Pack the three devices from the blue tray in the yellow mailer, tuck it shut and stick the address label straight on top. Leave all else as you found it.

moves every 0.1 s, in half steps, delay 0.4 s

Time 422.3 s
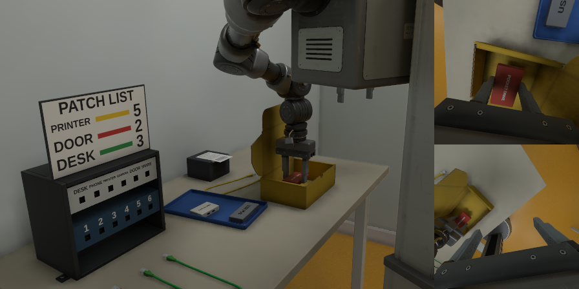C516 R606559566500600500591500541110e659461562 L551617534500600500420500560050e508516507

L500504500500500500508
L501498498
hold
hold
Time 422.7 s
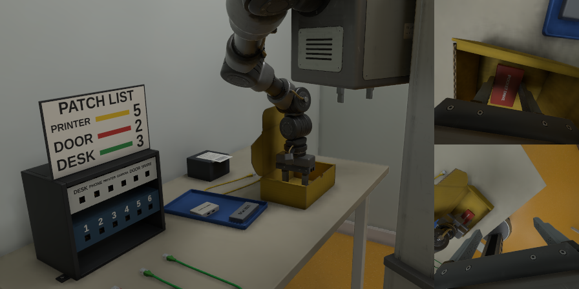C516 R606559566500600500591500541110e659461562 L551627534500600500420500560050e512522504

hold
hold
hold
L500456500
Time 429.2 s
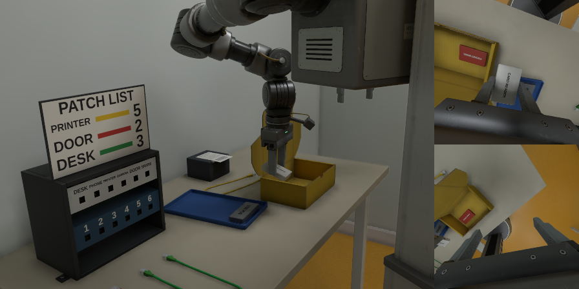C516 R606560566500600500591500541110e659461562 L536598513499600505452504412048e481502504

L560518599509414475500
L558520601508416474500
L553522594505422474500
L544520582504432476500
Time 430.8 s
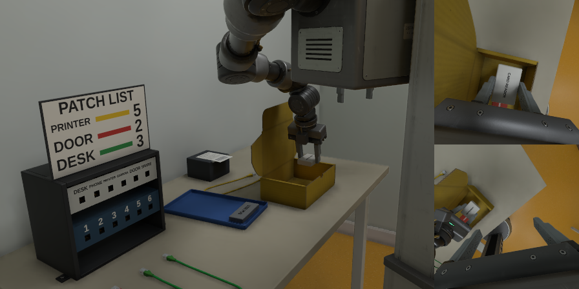C516 R606559566500600500591500541110e659461562 L567606555515595527580504440048e507520505

L500542500
L500524500
L501512498500502500510
L500504500500502500508
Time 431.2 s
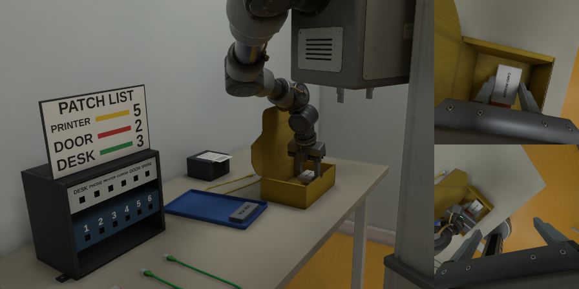C516 R606560566500600500591500541110e659461562 L567621555515595527580504440048e512528502

hold
hold
hold
hold
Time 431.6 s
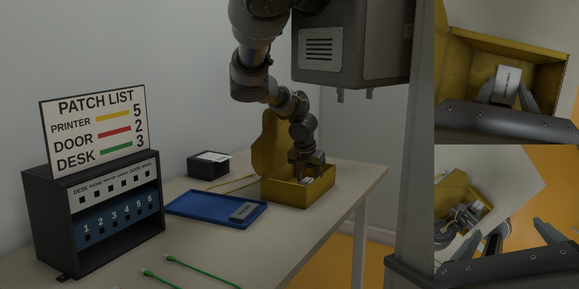C516 R606559566500600500591500541110e659461562 L567626555516595527579504439048e515531500

hold
L500456500
L498414496e455456521
L492394480499498502500e442450522
L482410455494498501500e441460514
L473436428492496502500e438480500
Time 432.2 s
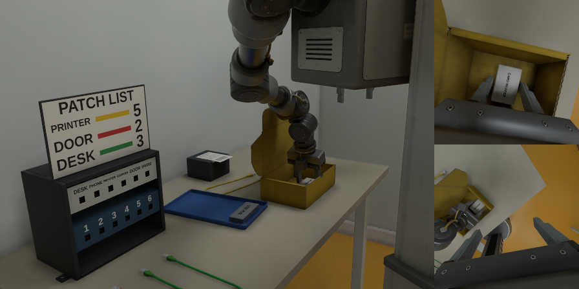C516 R606560566500600500591500541110e659461562 L567626555515595527579504439056e515531500

L465460408491496503500e439492491
L458478396489496505500
L452488399489496505500e444494487
L441494404491496503500e441476492
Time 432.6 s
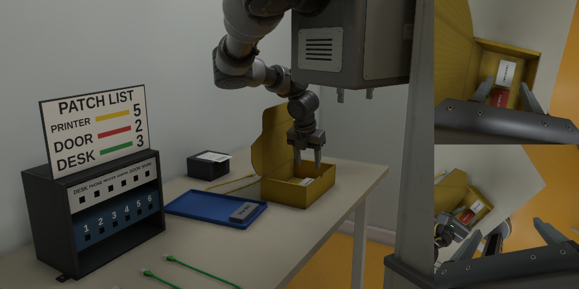C516 R606560566500600500591500541110e659461562 L565607549515596525580504440056e504523503

L432498407491496503500e432474487
L420500414491496503500e427474481
L413504424492496502503e423474476
L404508435491496503500e418478468
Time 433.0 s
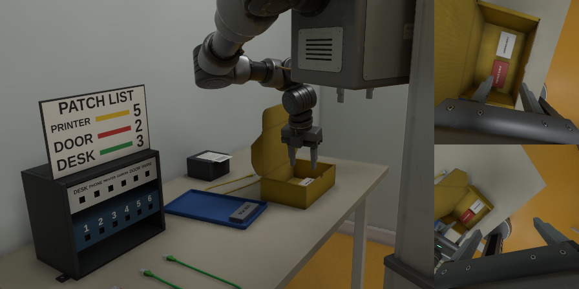C516 R606559566500600500591500541110e659461562 L556603530511597520582503442056e492522501

L401512442489496505500e420490457
L398518459487494506500e427492455
L396528472483492508500
L403536487483492508500
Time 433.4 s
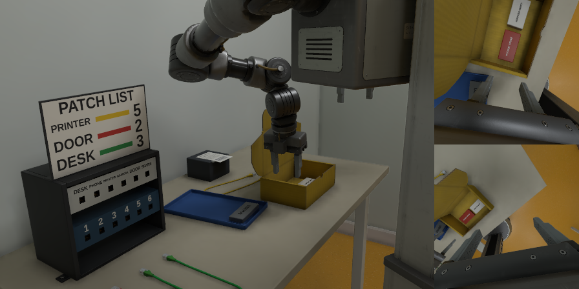C516 R606560566500600500591500541110e659461562 L540603514509598516583501444058e478517498

L420542495485494509500
L449542498488496507500
L476532501
L494518498
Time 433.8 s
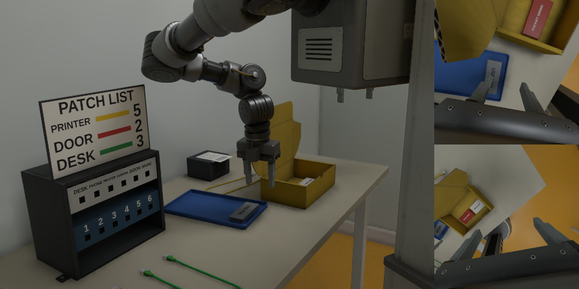C516 R606559566500600500591500541110e659461562 L519607507504600506586500448059e463515489

L500506500
L500500500500498500500
hold
L500500500
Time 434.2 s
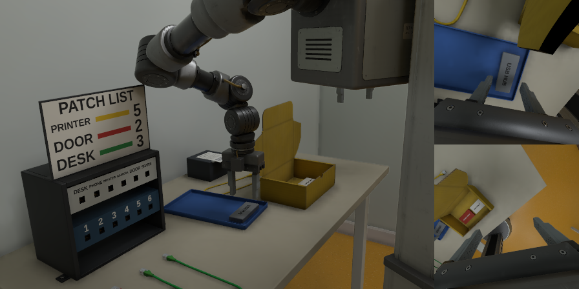C516 R606559566500600500591500541110e659461562 L510615507500600500587500450059e460517486

L500508500500500500496
L500520500
L500530500500502500494
L500534500
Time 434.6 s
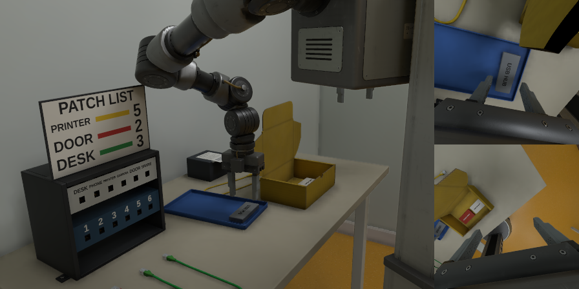C516 R606559566500600500591500541110e659461562 L510615507500600500587500451059e460518485

L499536502
L499538502
L500534500
L501522498
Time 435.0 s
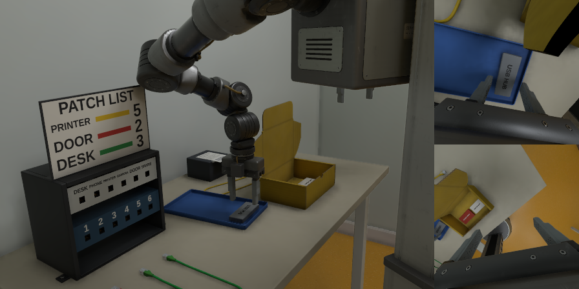C516 R606559566500600500591500541110e659461562 L510619507500600499587500450059e461520485

hold
L501502498
L500500500
L500500500500500500487e501494506
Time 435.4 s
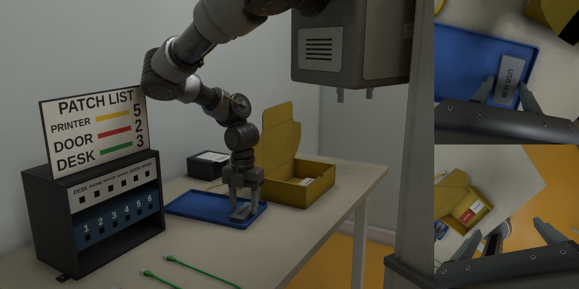C516 R606559566500600500591500541110e659461562 L510626507500600499587500450053e463525484

hold
L500498500
hold
hold
hold
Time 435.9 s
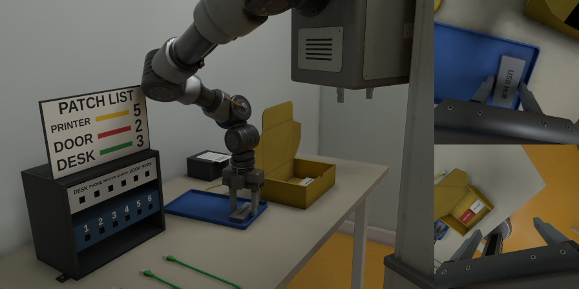C516 R606559566500600500591500541110e659461562 L510627507500600500587500450053e463525484

L500500500500500500496
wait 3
L505466496500500500504
L514434493
L537418484502504501500
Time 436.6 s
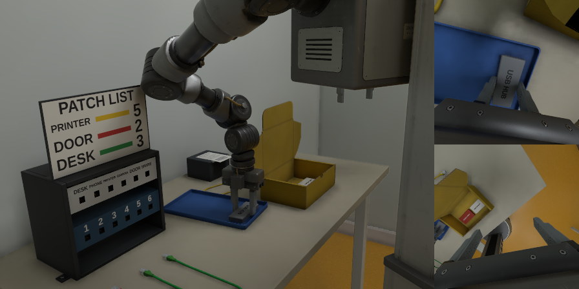C516 R606559566500600500591500541110e659461562 L510627507500600500587500450043e463525484

L560426475500506500500
L580436488500506500500e553462558
L587444509499506502500e575450575
L588452534499508502500e592442579
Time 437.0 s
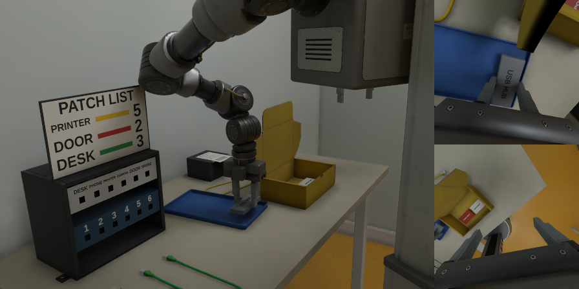C516 R606559566500600500591500541110e659461562 L512619506500600500587500450043e462521485

R502500501 L584460550499506502500e592446568
L579468566500506500500e586454554
L572478573500506500500
L564488581502506501500
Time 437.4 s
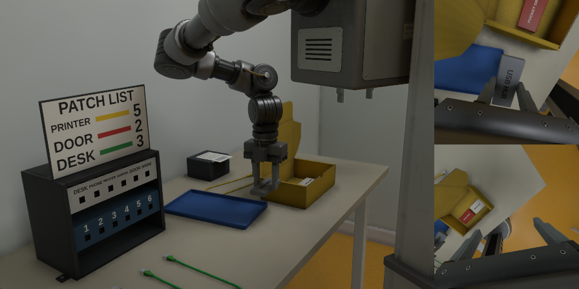C516 R606559566500600500591500541110e659461562 L527606505500600500584501446043e471514495

L556498587502506501500
L547512586
L534522575501504498500
L521528552
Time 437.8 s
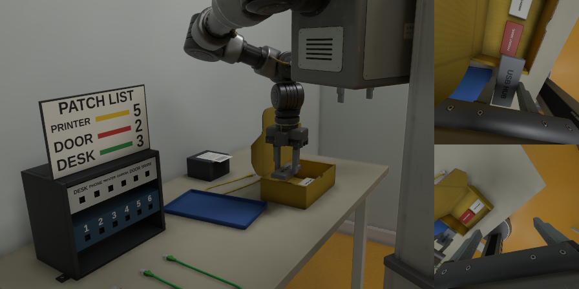C516 R606559566500600500591500541110e659461562 L543600518499600500582501442043e489505506

L510526528
L502518508
L499506502502500501500
L498500499
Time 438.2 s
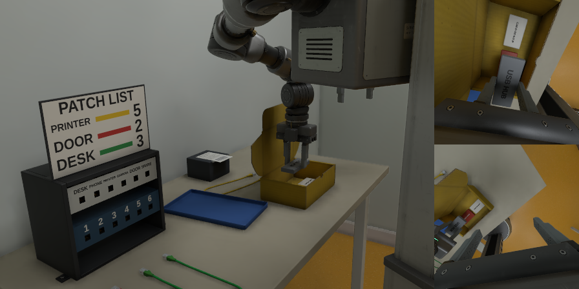C516 R606559566500600500591500541110e659461562 L552603534499600500580501440043e504505510

hold
hold
L500524500
L498550499
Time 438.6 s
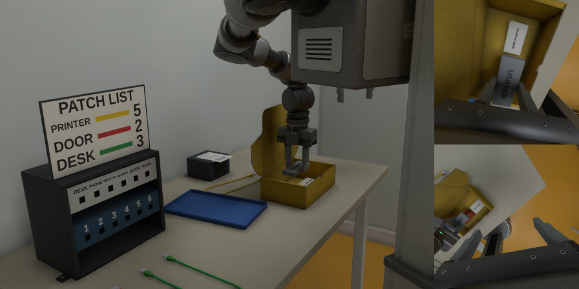C516 R606559566500600500591500541110e659461562 L553606536499600501580502440043e507508510

L499566497
L500562500
L501554498
L501542498e512536486
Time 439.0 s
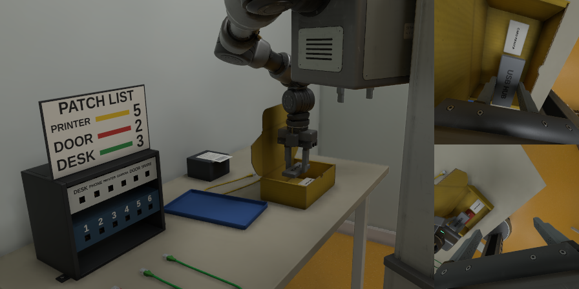C516 R606559566500600500591500541110e659461562 L553609536499600501580502440043e508508509

L498526499
L500512500500500500510
L497504501500500500508
L498502499
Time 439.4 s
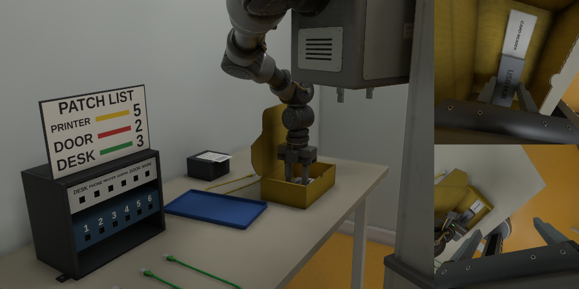C516 R606559566500600500591500541110e659461562 L553621536498600501580502440043e512517507

hold
hold
hold
hold
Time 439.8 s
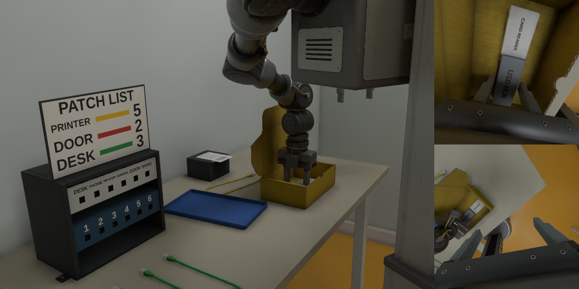C516 R606559566500600500591500541110e659461562 L553624536499600501580501440051e513520505

hold
hold
R464488500496466507484 L499454497
R428476501494434513460 L498410489500500500506
R402466500493416517460 L486398462504502498500
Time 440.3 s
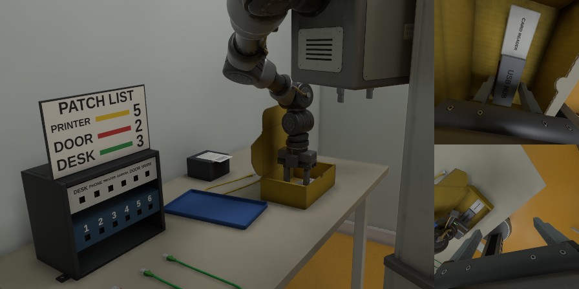C516 R606559566500600500591500541110e659461562 L553624536499600501580501440051e513520505

R395466500495416518460e442482505 L474418430505504496510e412456500
R391468502498416521460e437482504 L461436410506504494500e401468487
R392472504499416523460e436486503 L450446408506504494504e399474479
R397478504501416524460e438494503 L432456417507506493500e389480468
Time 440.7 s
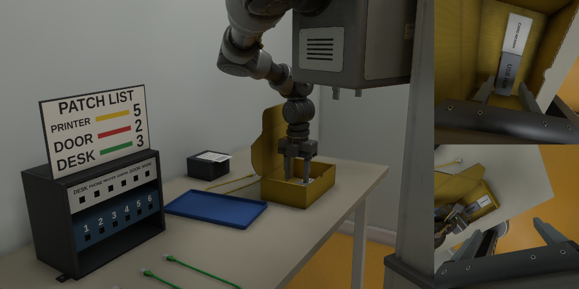C516 R597556566495600497575506565102e656460563 L553612535499600501580502440056e509516507

R404484504504416527460e442496500 L417462434507506493503
R414492503507418529463 L400464451507506493500
R427500502509418530500 L394464471508508491500
R442510500511420531500 L397464507511508490500
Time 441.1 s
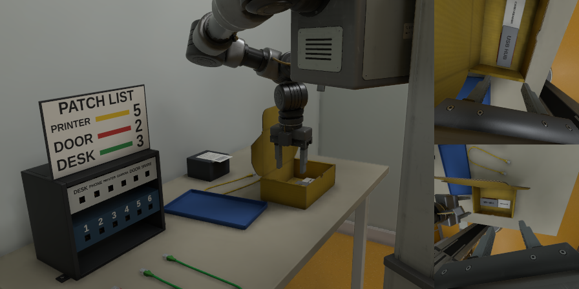C516 R575550567485598488524515596044e644457564 L544600518503600507578502437065e490508506

R452516500512420532500 L405464538514508490500
R461522501512426532500e483518503 L422466561513508492500
R467524502512436529500e483518503 L437472566509508494500
R478528500509454523500e486518503 L457480558505504496500
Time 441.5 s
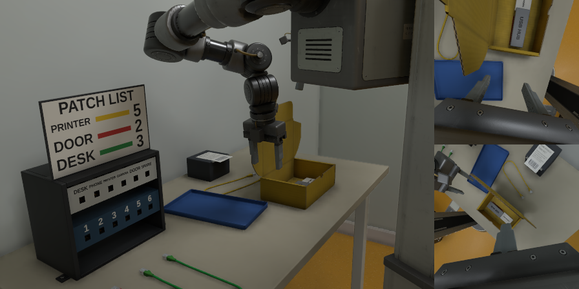C516 R559549568475595481465509593000e633457564 L524592510509599513575502434068e465504495

R488528500507472514500e491522503 L474488540504502498500
R496518499 L488494518
hold
L500500500
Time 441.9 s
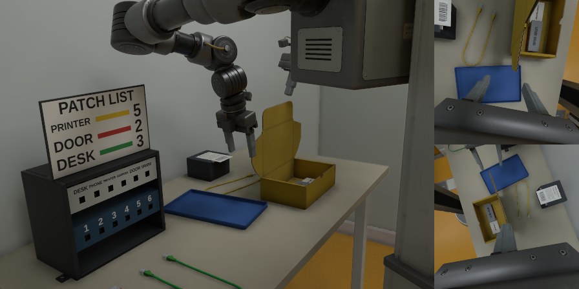C516 R551554568466591474426491566000e629461565 L509586522515597519571503430068e449498483

R500498500500500500500
hold
hold
R501510498
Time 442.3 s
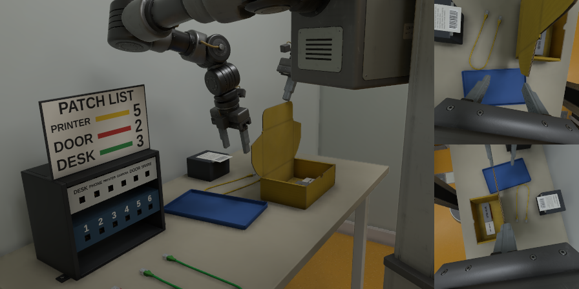C516 R550557568465590474421486560000e628464565 L507585526516597520571503430068e447497481

R504518498
R504520498
R505522496
R518524488
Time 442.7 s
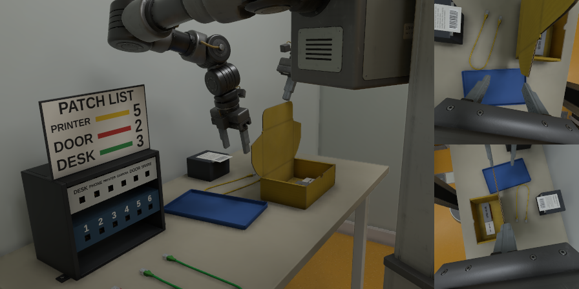C516 R550557568465590474421486560000e628464565 L507585526516597520571503430068e447497481

R534524474
R546528466
R549532465
R545540467e544532505
